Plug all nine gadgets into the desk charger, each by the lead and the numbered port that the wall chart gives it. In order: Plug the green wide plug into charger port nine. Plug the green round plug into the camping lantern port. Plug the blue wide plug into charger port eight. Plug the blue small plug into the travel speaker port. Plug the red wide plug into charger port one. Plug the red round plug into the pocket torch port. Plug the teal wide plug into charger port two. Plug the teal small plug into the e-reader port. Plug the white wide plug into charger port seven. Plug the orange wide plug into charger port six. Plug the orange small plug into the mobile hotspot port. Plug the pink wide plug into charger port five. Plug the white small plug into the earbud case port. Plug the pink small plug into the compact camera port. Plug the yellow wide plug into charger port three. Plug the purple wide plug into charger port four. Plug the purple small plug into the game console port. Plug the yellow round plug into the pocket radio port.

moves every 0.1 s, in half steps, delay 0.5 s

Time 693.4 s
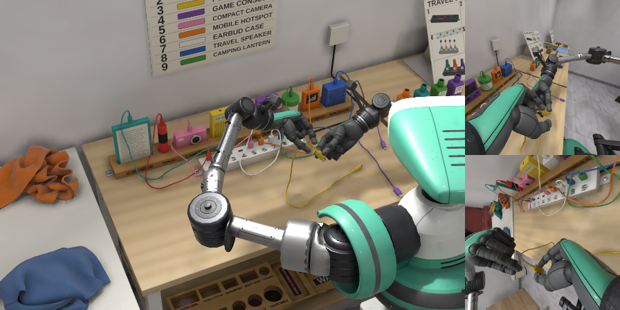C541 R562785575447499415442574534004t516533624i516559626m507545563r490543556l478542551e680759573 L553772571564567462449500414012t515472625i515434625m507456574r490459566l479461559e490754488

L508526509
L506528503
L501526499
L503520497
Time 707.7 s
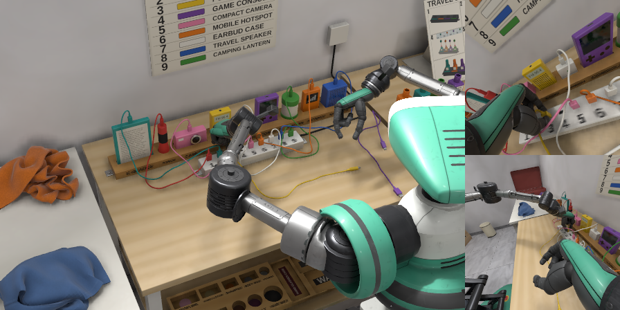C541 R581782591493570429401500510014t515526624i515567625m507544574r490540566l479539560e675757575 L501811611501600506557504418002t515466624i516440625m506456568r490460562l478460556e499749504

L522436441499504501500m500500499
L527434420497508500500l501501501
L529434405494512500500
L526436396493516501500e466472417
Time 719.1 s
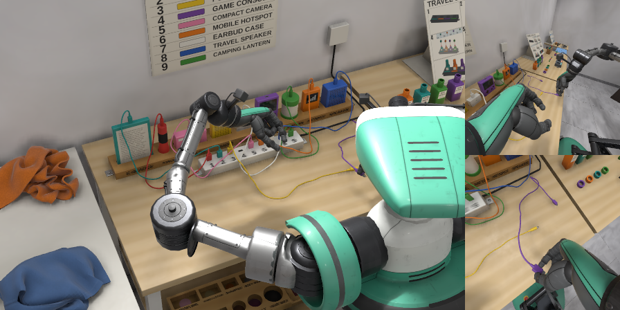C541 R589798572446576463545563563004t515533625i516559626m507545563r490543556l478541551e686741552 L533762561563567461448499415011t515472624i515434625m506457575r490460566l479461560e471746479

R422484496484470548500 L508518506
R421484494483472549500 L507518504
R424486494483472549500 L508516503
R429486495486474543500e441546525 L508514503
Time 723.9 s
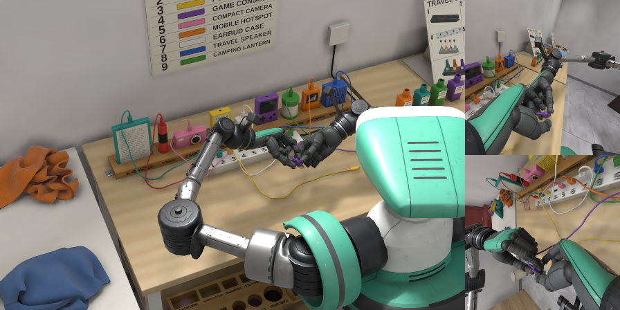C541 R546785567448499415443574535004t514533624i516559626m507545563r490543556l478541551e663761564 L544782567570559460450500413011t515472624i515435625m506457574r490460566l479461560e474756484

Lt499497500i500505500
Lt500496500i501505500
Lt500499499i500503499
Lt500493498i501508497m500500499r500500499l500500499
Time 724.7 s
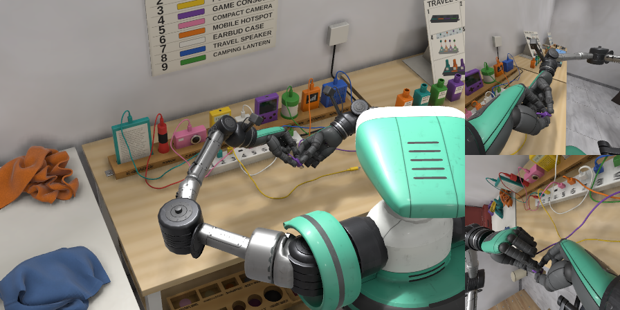C541 R546785567448499415443574535004t515533624i516559626m507545563r490543556l478541551e663761564 L544782567566565462447504415000t515465625i516444626m506457574r490460566l479461560e474755484

Li502512496m500500497r500500497l500500498
Rt503509498i501492498
Rt501503499i500498499 Lm500500497r500500497l500500498
Rt500499500i500501500
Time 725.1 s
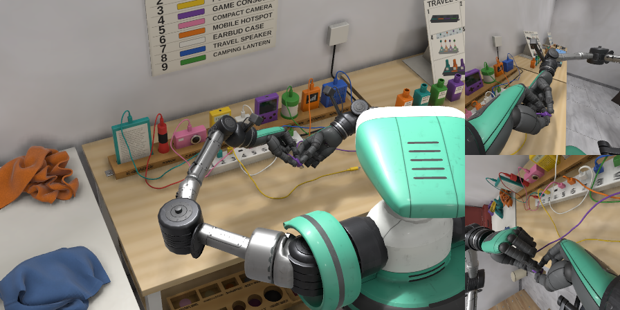C541 R546785567448499415443574535004t515533624i516559626m507545563r490543556l478541551e663761564 L544782567566565462447504415000t515464625i516445626m506456571r490460563l479461557e474755484

Rt500499500i500501500
Rt500498500i500502500 Lm500500497r499499498l500499498
Rt500498500i500502500
Rt500494500i499506500m500500502r500499502l500499501 L500498500
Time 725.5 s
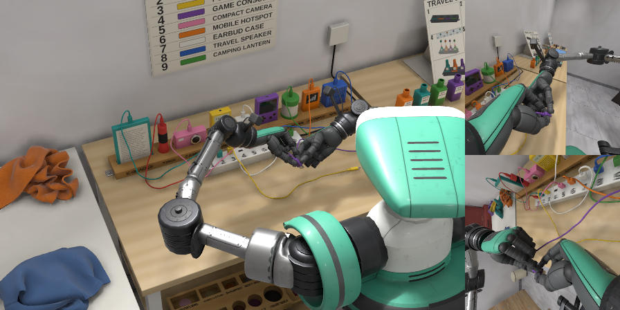C541 R546785567448499415443574535005t515533625i516559626m507545563r490543556l478541551e663761564 L544782567566565462447504415000t515464624i516445626m506456568r491460560l479461555e474755484

Rt500496500m500499505r500499504 Lm500499498r500499499l500499499
Rt501498500m500497506l501498505
Rm499500505r500499506l501499504
Rm499501504 Lr500498499
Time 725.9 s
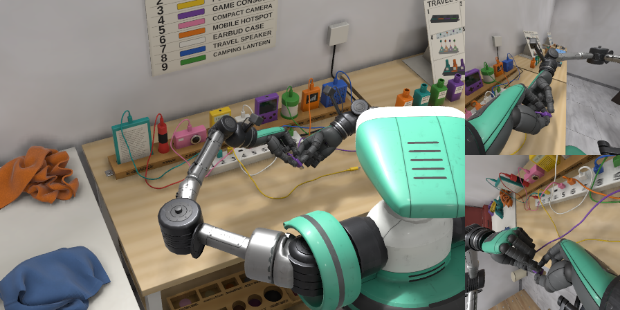C541 R546785567448499415443574535008t514531625i516561626m507545563r490543556l478541551e663761564 L544782567566565462447504415000t515464625i516445626m506456565r490460558l479460552e474756484

Rm500501504r500499505l500500502
Rm500500502r500500502
Rm500500502r500500502l500500502
Rm500500502
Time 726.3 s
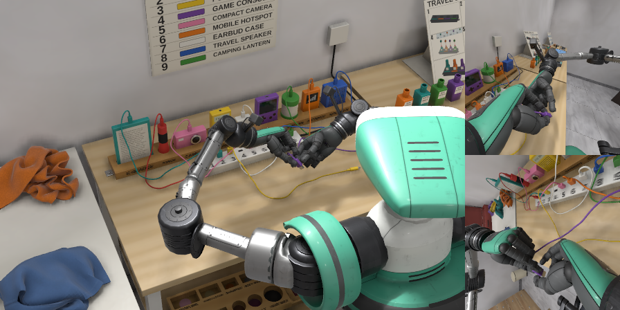C541 R546785567448499415443574535014t515527625i515567626m507543568r490541560l478539554e663761564 L544782567566565462447504415000t515464625i516445626m506455562r490459556l478459551e474755484

Rl500500502
hold
R503502500m500500501l501500501
R507504502
R515508505
R524512511 L500500500501500501500
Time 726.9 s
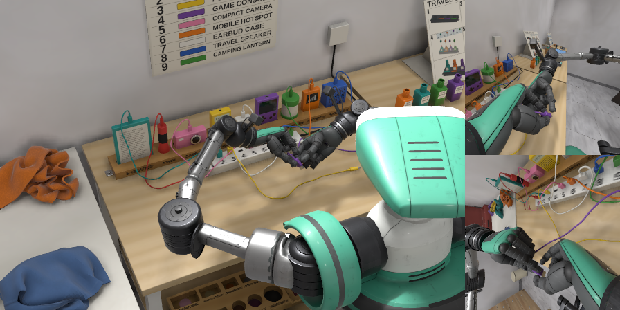C541 R546785567448499415443574535014t515527625i515568626m506544573r490540566l478539558e663761564 L544782567566565462447504415000t515464625i516445626m506455562r490457556l478459551e474755484

R535514522 L496500507501496504500
R541514533501500499500 L487498515501490510500
R544510538507498499500 L476498527499480520500
R540506537511496498500 L466500537499470528500e496458498
R530500527521494497500 L460500548500462535500e497446500
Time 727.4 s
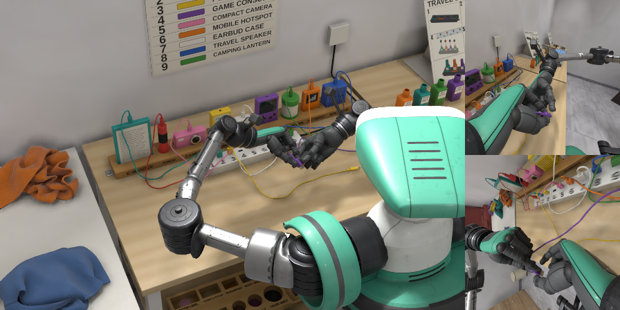C541 R548786568448499415443574535014t515527625i515568626m507544574r490540566l479539559e664761563 L544782567566565462447504415000t515464625i516445626m506455562r490457556l478459551e474755484

R518494513530492494500 L454500554501458540500e503442506
R506488497539490491500 L453502558501456543500e508444512
R499484487543490490500 L451500559501456543500e515442519
R495484480546490490500 L453502561500456544500
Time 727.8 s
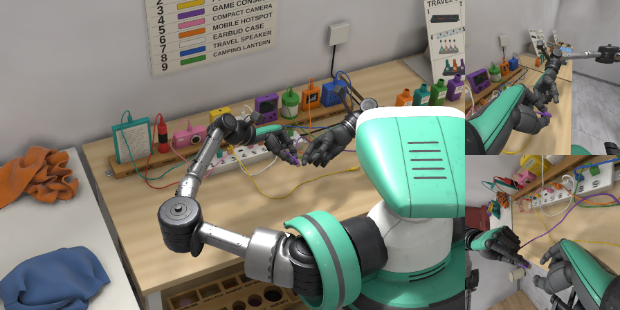C541 R555789574448501415443574536014t515527625i515568626m507544574r490540566l479539559e667762562 L541782570564569467453501412000t515464625i516445626m506455562r490457556l478459551e474753484

R495482480546488490500 L454502562500456544500
R496484481546488490500e504464502 L455504561500454544500
R496486481544488492500e506464500 L455506561501456543500
R495486480544490492500 L455508563500460538500
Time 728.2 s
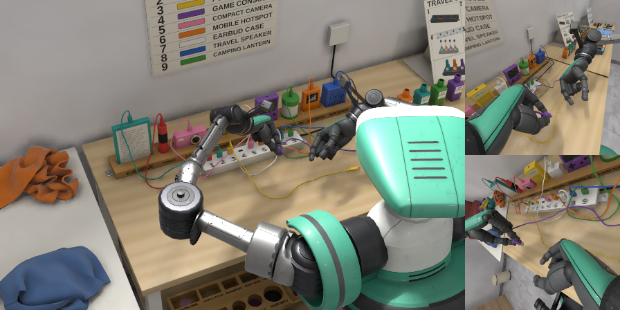C541 R560789577453520414444568547014t515527625i515568626m507544574r490540566l479539559e669758562 L532783581550585482480492402000t515464624i516445626m506455562r490457556l478459551e474742485

R494486479546490490500 L457512565500466533500
R494484479546488490500 L459518565499474525500e559496555
R495486477546488490500 L464528561501484518500
R495486477544488492500 L471538551501492510500
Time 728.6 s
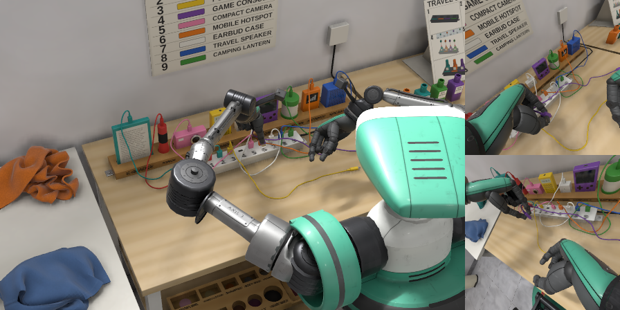C541 R559787573462549422443554562014t515527625i515568626m507544574r490540566l479539559e670751562 L521785594527596494513490401000t515464624i516445626m506455562r490457556l478459551e480732493

R495488477544488492500 L480550537
R495486477546488490500 L489552521
R495488477544490489500 L498552507
R495490477539492491500 L503544497
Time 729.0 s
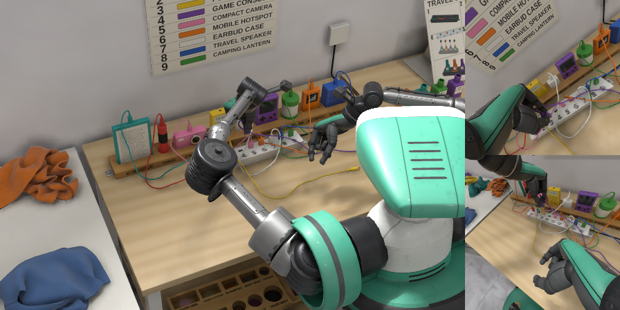C541 R558785570471574439441536572014t515527625i515568626m507544574r490540566l479539559e671745562 L512787607506600498538496408000t515464624i516445626m506455562r490457556l478459551e491729504

R496492481533492494500 L506532492
R498494486524494497500 L506520492
R499496490516496496500 L507510493
hold
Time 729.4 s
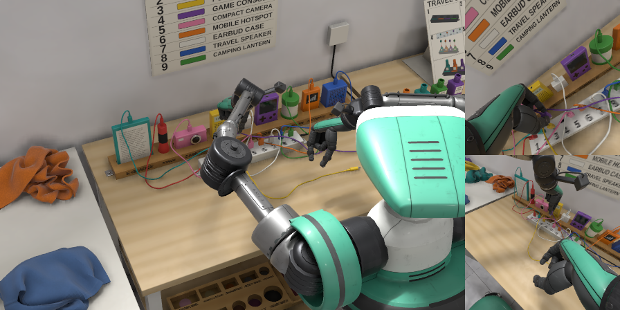C541 R558784567480591463436516575014t515527625i515568626m507544574r490540566l479539559e669740562 L507796616502600498541497409000t515464624i516445626m506455562r490457556l478459551e497735511

hold
L499498499
hold
L500500500500498500500
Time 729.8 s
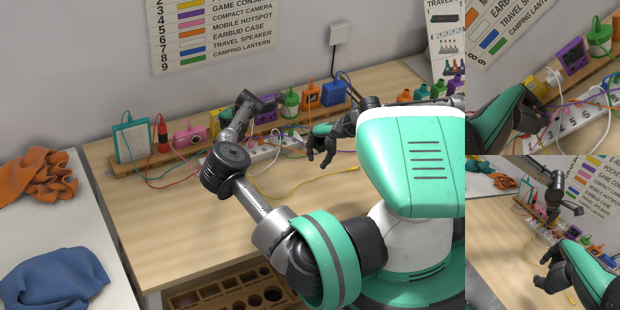C541 R557782564486598485432502574014t515527625i515568626m507544574r490540566l479539559e666737563 L508803615502600499541498409000t515464624i516445626m506455562r490457556l478459551e497738511

L501506499503494494500
R500498500 L501512499506490492500e496498498
Re500496500 L501514499504492493500
L503512500
L501510499
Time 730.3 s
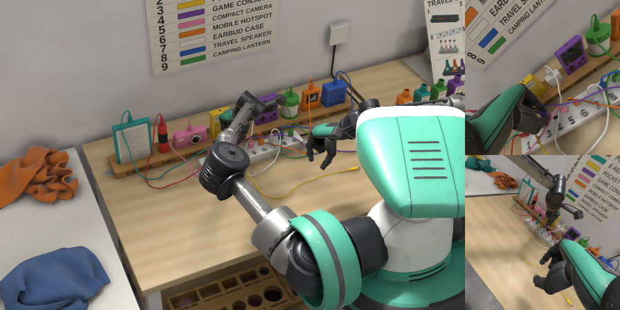C541 R558782563487598488432500573014t515527625i515568626m507544574r490540566l479539559e666736563 L508803614502600499541498409000t515464624i516445626m506455562r490457556l478459551e496738510

L501508499
hold
hold
hold
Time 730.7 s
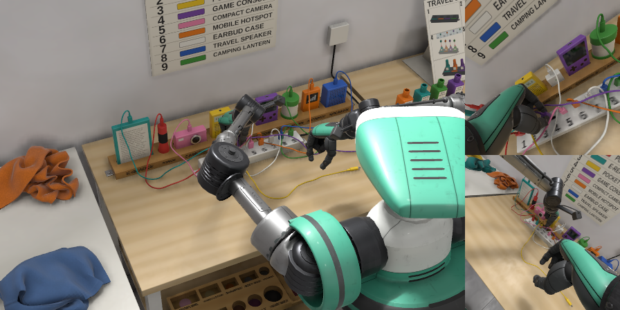C541 R557782563487598488432500573014t515527625i515568626m507544574r490540566l479539559e666736563 L509806614506600502546499411000t515464624i516445626m506455562r490457556l478459551e496738510

hold
hold
L501502501500496506500t501487496i502514495
L503506503498494510500t502486495i503515494
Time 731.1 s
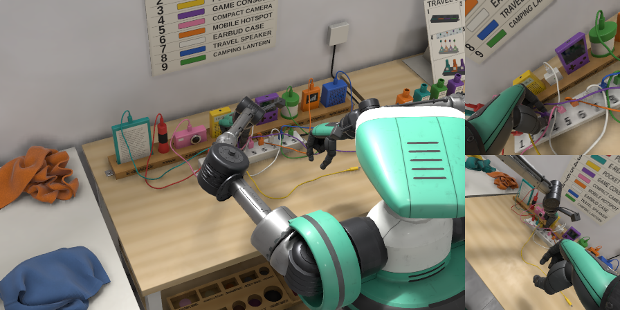C541 R557782563487598488432500573014t515527625i515568626m507544574r490540566l479539559e666736563 L509807614506600501546498411000t515464624i516445626m506455562r490457556l478459551e496739510

L503506503498494510500t502485495
L501506501i503515494
L499508499499498501500
L499510499500498500500
L500512500500498500500
L500516500500498500500
hold
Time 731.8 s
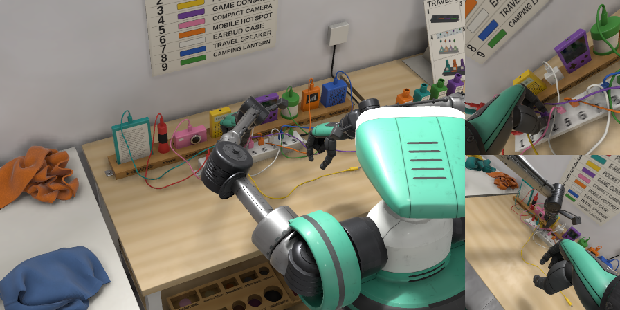C541 R557782563487598488432500573014t515527625i515568626m507544574r490540566l479539559e666736563 L509808615501600501549500413000t514463624i517445626m506455562r490457556l478459551e498739512

hold
hold
L500514497503490500500t503478492i502522490m500500501
L499514496506482497500t504472488i504528486
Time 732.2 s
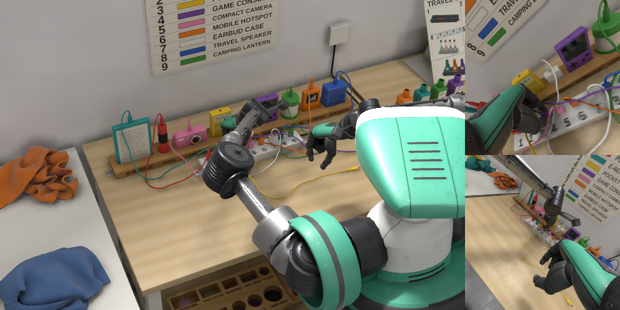C541 R557782563487598488432500573014t515527625i515568626m507544574r490540566l479539559e666736563 L509809615501600501550500413000t514463624i518445626m506455562r490457556l478459551e499739512

L499518496506486497500t504472487i504529485
L499520499501494499500
L499524499
L499526499
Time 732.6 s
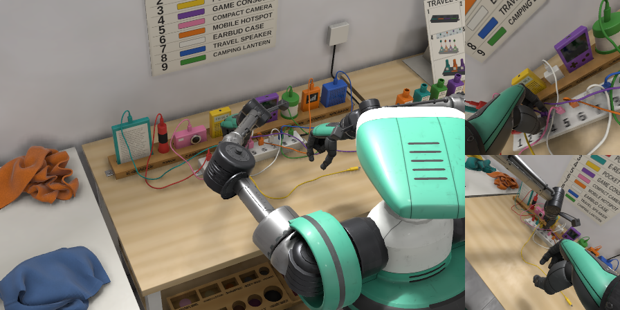C541 R558782563487598488432500573014t515527625i515568626m507544574r490540566l479539559e666736563 L509809615501600501550501414000t514463624i518445626m506455562r490457556l478459551e499740513

L499528496
L499530496
L499524499
hold
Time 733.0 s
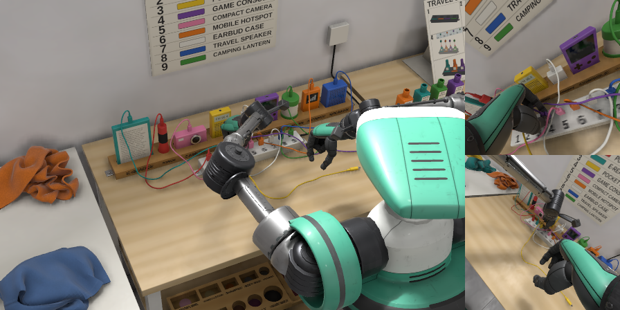C541 R558782563487598488432500573014t515527625i515568626m507544574r490540566l479539559e666736563 L509810615502600505558503418000t513462624i517445626m506455563r490457556l478459551e499739512

hold
hold
L497516497t506471487i506530484m500500499
L497510497i506531484
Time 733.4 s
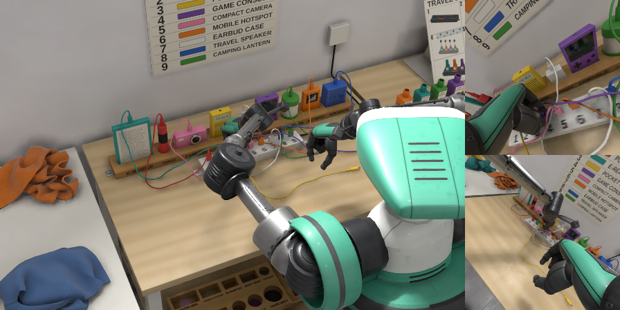C541 R558782563487598488432500573014t515527625i515568626m507544574r490540566l479539559e666736563 L509811615502600505558503418000t513462624i516445626m506455563r490457556l478459551e499740513

Lt506470486
Li506531483
L497516497
L497522497
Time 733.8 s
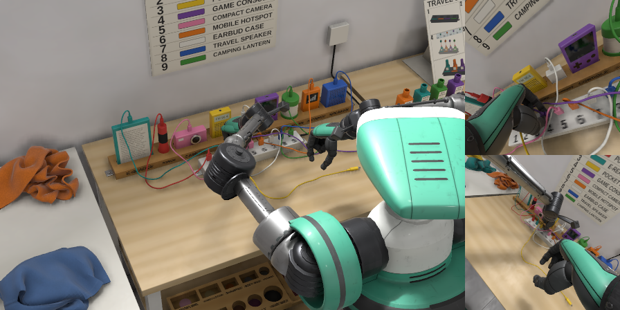C541 R558782563487598488432500573014t515527625i515568626m507544574r490540566l479539559e666736563 L509811615502600505558504418000t513462624i516445626m506455563r490457556l478459551e499740513

L497526497
L497530497e507506504
L497532497
hold
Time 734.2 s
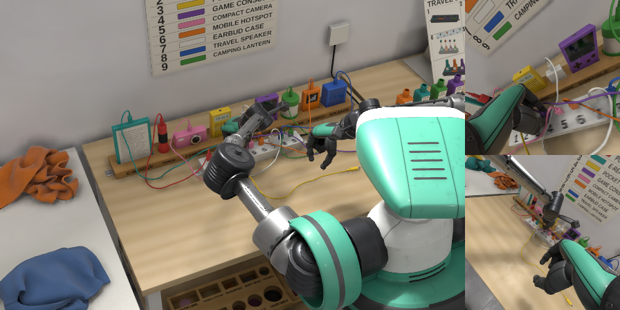C541 R558782563487598488432500573014t515527625i515568626m507544574r490540566l479539559e666736563 L509811615502600505558503418000t513462624i517446626m506455562r490457556l478459551e499740513

hold
hold
hold
L497516497i506530484
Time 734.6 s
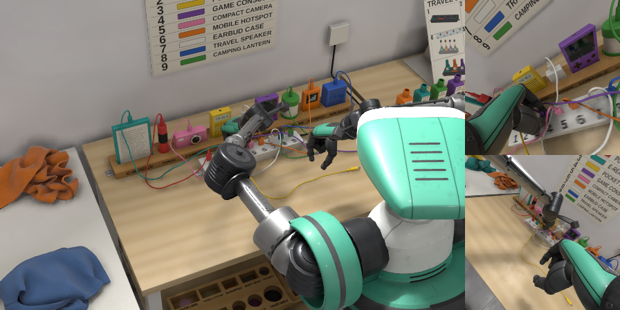C541 R558782563487598488432500573014t515527625i515568626m507544574r490540566l479539559e666736563 L509811615501600506558504418000t513463624i517446626m506455562r490457556l478459551e499740513

L497506497t505479491i504521489m500500502r500501502l500501501
L497504497t503496498i500504497m500501507r500502506l501502505
L497502497t502507500i499491499m500500507
L499496499t502509501i499488500m500501509r500501507l500501504
L499486499t502509501i499488501
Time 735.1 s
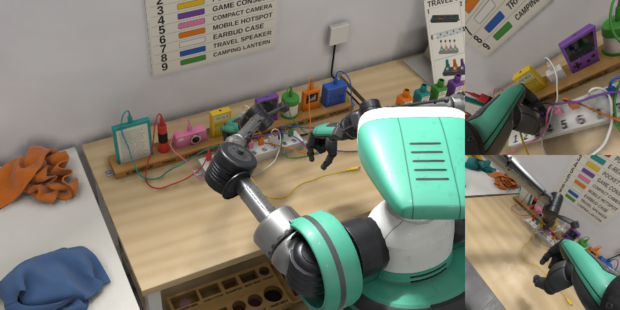C541 R558782563487598488432500573014t515527625i515568626m507544574r490540566l479539559e666735563 L509812615502600506558504418000t513462624i517446626m506455562r490457556l478459551e500740513

L500474500t501507501i499495501m499501506r500501503l500500502
L501468499m499500502r500500502
L501464499t500501500i500502500l501500502
L500468500t500498500m500500499
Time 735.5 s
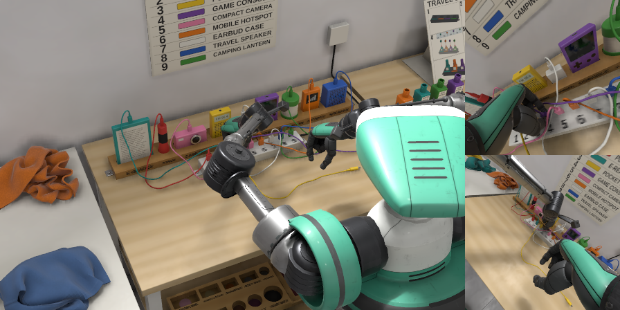C541 R558782563487598487432500573014t515527625i515568626m507544574r490540566l479539559e666735563 L509811615502600504558503418000t514465623i516444625m507456568r490459561l479461555e499739513

L500480500l500500502
Ll500500501
hold
hold
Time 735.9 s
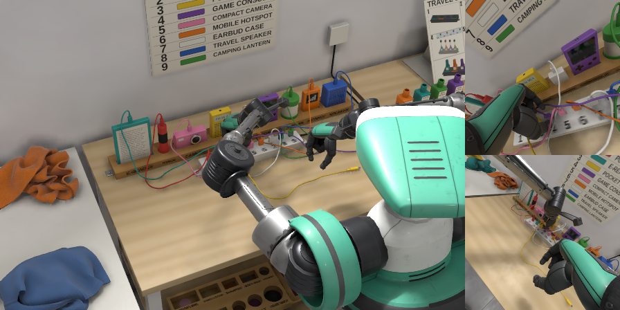C541 R557782563487598488432500573014t515527625i515568626m507544574r490540566l479539559e666735563 L509807614502600504558503418014t516474625i515433626m506457575r490460566l478461558e498738512

hold
L501492499
L502482496
L506468483
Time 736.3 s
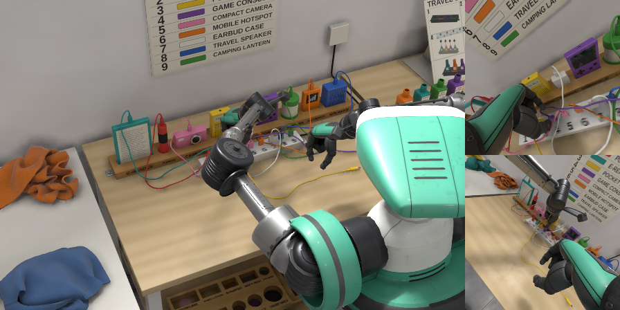C541 R557782563487598488432500573014t515527625i515568626m507544574r490540566l479539559e666735563 L509803614502600504558503418011t516472625i515435626m506457575r490460566l479461560e498736511

L511458468e481460477
L512450445500502500500
L504448425499504501500
L488450408497510500500
L473456397496514501500
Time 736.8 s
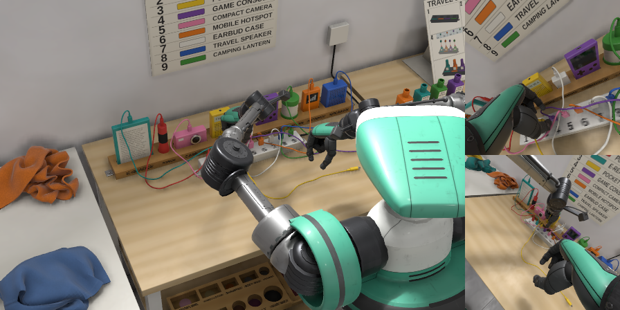C541 R557782563487598488432500573014t515527625i515568626m507544574r490540566l479539559e666735563 L509801614502600504558503418011t516472625i515435626m506457575r490460566l479461560e498735511

L456462391494516500500e433474396
L449466392494518500500
L448470400494518500500
L456476415496516501500
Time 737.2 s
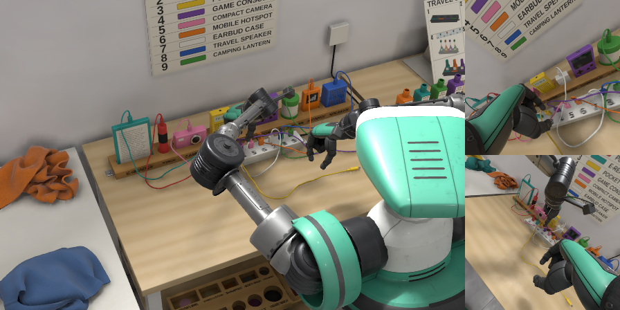C541 R558782563487598487432500573014t515527625i515568626m507544574r490540566l479539559e666736563 L511792604501600505557503418011t516472625i515435626m506457575r490460566l479461560e491726503

L467482438496510501500
L477488461496506501500
L488494481497504500500
hold
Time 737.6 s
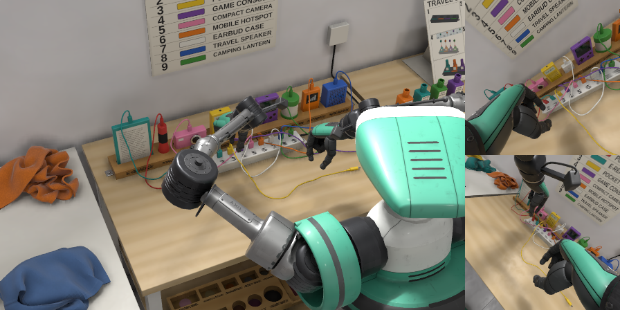C541 R557782563487598487432500573014t515527625i515568626m507544574r490540566l479539559e666736563 L503784583501600503548502412011t516472625i515435626m506457574r490459566l479461560e478721483

hold
hold
B501497500
B503488500
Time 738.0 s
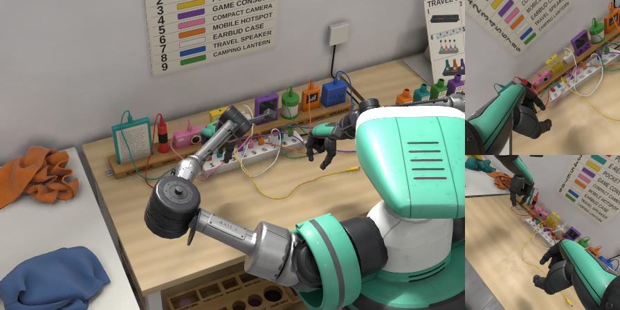C541 R557782563487598488432500573014t515527625i515568626m507544574r490540566l479539559e666736563 L496780570500600501541501409011t516472625i515435626m506457574r490460566l479461560e471724468

B507475500
L507498504 B511461500
B515450500
B516442501
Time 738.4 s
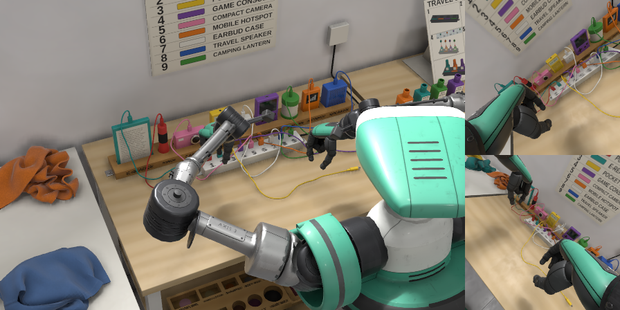C541 R557782563487598488432500573014t515527625i515568626m507544574r490540566l479539559e666736563 L495780569500600500540500408011t516472625i515435626m506457574r490459566l479461560e471724467

B517438501
B517437501
B517441500
B515448500
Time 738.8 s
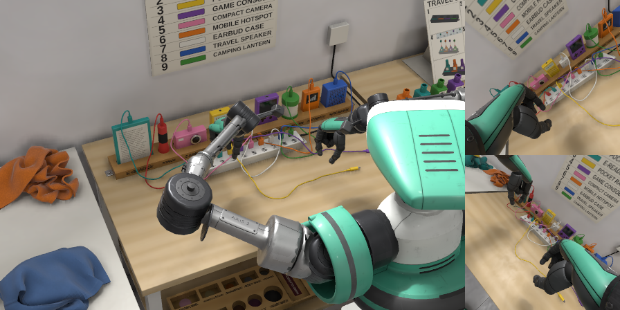C541 R566782570487598488432500573014t515527625i515568626m507544574r490540566l479539559e673736569 L504780576500600500540500408011t516472625i515435626m506457574r490460566l479461560e478724473

B512458500
B508470500
B504484500
hold
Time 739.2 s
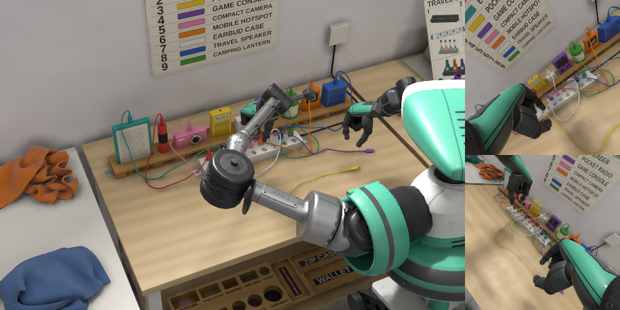C541 R587782587487598488432500573014t515527625i515568626m507544574r490540566l479539559e693736585 L525780592500600500540500408011t516472625i515435626m506457574r490459566l479461560e498724488

L495500494
hold
hold
hold
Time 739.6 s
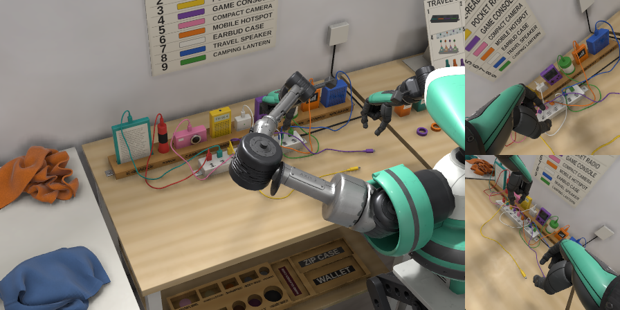C541 R600782598487598487432500573014t515527625i515568626m507544574r490540566l479539559e707736597 L538780603500600500540500408011t516472625i515435626m506457574r490459566l479461560e512724500

hold
hold
hold
Rt500498500i500502500
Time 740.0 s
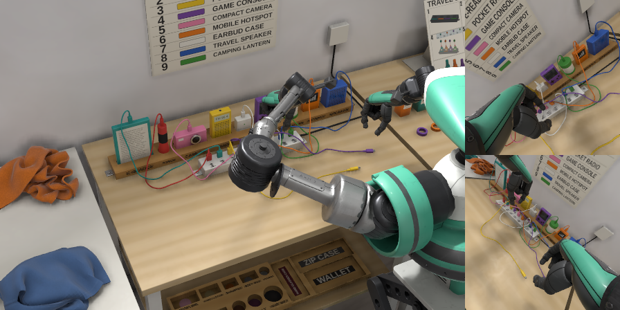C541 R599782597487598488432500573014t515527625i515568626m507544574r490540566l479539559e708736598 L537780603500600500540500408011t516472625i515435626m506457574r490459566l479461560e513724501

Rt499488502i499513502
Rt500475501i500527500
Rt500467498i500532497
Rt500473497i501524496
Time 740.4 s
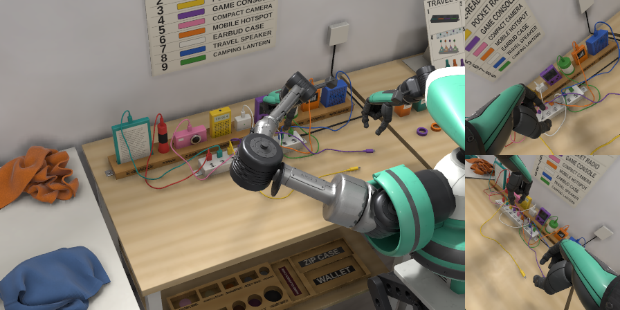C541 R600782598487598488432500573014t515527625i515568626m507544574r490540566l479539559e708736598 L537780603500600500540500408011t516472625i515435626m506457574r490460566l479461560e513724501

Rt500485497
hold
hold
R501504504501504499500t500504501i500499500 L504498499499504496500
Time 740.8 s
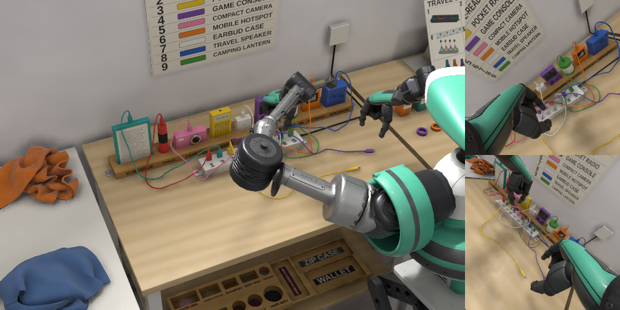C541 R600782598487598488432500573042t515509626i514588627m507544574r490540566l479539559e708736598 L537780603500600500540500408011t516472625i515435626m506457574r490460566l479461560e513724501

R504510510501510499500t500511502i500494502 L510494496499510490500
R506518516502518496500t500515501i500489502 L516490494499520482500
R510526523504524493500t500513496i500485498 L523488490500528473500
R512534530505530490500t500510492i500488496 L529486487498534466500
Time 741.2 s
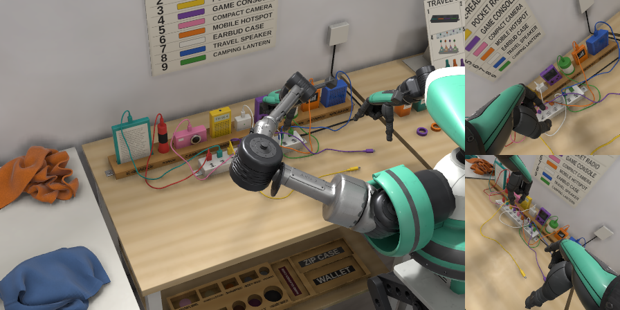C541 R599782598487598488432500573072t515488623i515606624m506544574r490540566l479539559e708736598 L537780603500600500540500408011t516472625i515435626m506457574r490459566l479461560e513724501

R513540534505536490500t501511485i500491490 L534484487497540462500
R513542537505538490500t501509486i501490484 L536480489497542459500
R514542539506538489500t501511490i501489487 L537482490497542459500
R514542539506538489500t501511496i501490493e466504510 L539482489497542459500
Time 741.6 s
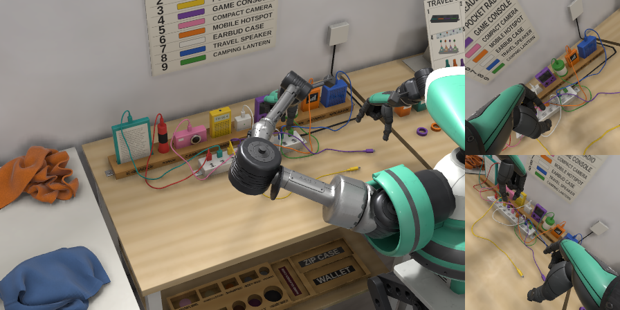C541 R600785600488599489438501579054t515501625i515596626m506544574r490540566l479539559e707736598 L540778602509600499531496405011t516472625i515435626m506457574r490460566l479461560e512725499

R513546537506536492500t501506499e464508509 L539482489496544457500
R514552536504530493500t500503499i500500499m500500499r500500499e470510506 L539484489496544457500
R514558533503526494500t500497500i500498500m499500500r499500500e479520506 L539484489497542459500
R513558529502518496500t500500499i500496500r499500500e486524505 L537486490497538462500
